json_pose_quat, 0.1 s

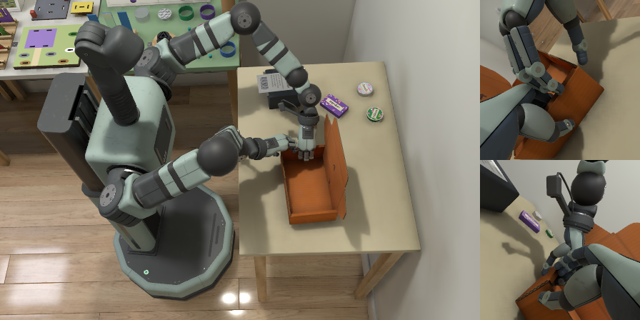R 460 89 874, 33 16 -93, 82 43 37, 39, tips 13 13 105, 17 65 106, 3 64 107, -10 66 102. L 519 103 832, 1 -4 -100, -5 100 -4, 6, tips 14 -32 104, 18 -50 105, 3 -49 104, -10 -48 102. Base. Camera 466 -626 2155, -10 46 -88, 99 10 -5
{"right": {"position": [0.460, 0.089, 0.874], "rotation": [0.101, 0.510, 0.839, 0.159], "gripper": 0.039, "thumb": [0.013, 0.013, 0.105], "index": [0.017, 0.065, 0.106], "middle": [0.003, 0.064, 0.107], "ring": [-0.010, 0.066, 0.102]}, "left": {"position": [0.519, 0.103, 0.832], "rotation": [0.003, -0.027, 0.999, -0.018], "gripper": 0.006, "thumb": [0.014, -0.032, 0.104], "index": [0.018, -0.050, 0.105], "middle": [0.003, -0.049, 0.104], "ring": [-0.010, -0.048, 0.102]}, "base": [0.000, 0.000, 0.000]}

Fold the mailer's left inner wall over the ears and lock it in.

{"right": {"position": [0.457, 0.083, 0.902], "rotation": [0.095, 0.510, 0.842, 0.152], "gripper": 0.056, "thumb": [0.013, 0.005, 0.104], "index": [0.017, 0.073, 0.105], "middle": [0.004, 0.075, 0.107], "ring": [-0.010, 0.079, 0.102]}, "left": {"position": [0.520, 0.104, 0.829], "rotation": [0.002, -0.027, 0.999, -0.017], "gripper": 0.007, "thumb": [0.014, -0.031, 0.103], "index": [0.018, -0.051, 0.105], "middle": [0.003, -0.050, 0.104], "ring": [-0.010, -0.049, 0.102]}}
